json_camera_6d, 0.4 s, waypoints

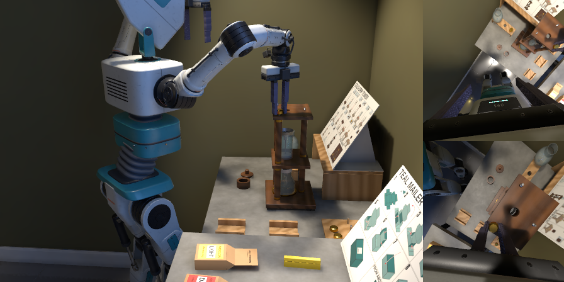R 247 -111 1582, 3 94 34, 94 -14 30, 27. L -57 -411 1736, 3 94 34, 61 25 -75, 128. Base. Camera 1555, -3 -94 -34
{"right": {"position": [0.247, -0.111, 1.582], "rotation": [-0.330, -0.316, 0.889, 0.943, -0.140, 0.301], "gripper": 0.027}, "left": {"position": [-0.057, -0.411, 1.736], "rotation": [0.794, -0.231, 0.562, 0.607, 0.253, -0.754], "gripper": 0.128}, "base": [0.000, 0.000, 0.000]}

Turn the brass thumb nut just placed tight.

{"right": {"position": [0.247, -0.111, 1.582], "rotation": [0.082, -0.346, 0.935, 0.996, 0.000, -0.087], "gripper": 0.039}, "left": {"position": [-0.057, -0.411, 1.736], "rotation": [0.794, -0.231, 0.561, 0.606, 0.253, -0.754], "gripper": 0.128}, "base": [0.000, 0.000, 0.000]}
